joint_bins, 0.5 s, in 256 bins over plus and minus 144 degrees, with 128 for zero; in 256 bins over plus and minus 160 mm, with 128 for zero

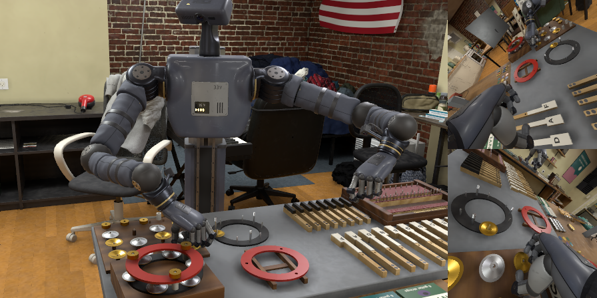R joints 46 24 -47 78 73 -68 -37, 574 -64 15, -4 7 -100, 34 94 5, 23, tips 17 20 106, 17 73 108, 6 44 74, -10 40 66, -21 39 60. L joints 56 63 -48 79 102 -74 -53, 559 385 132, 0 0 -100, -50 87 0, 31, tips 16 -15 107, 16 -78 107, 6 -44 74, -10 -40 66, -21 -39 60. Torso joints 673. Base. Camera 1655 -98 584, -96 9 -27, 9 100 3

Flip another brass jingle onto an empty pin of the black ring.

128 128 128 128 128 128 128 21 127 129 128 128 126 127 128 128 126 128 128 126 128 128 126 128 128 128 128 128 128 128 83 128 128 128 128 128 128 128 128 128 128 128 128 128 128 128 128 128 128 128
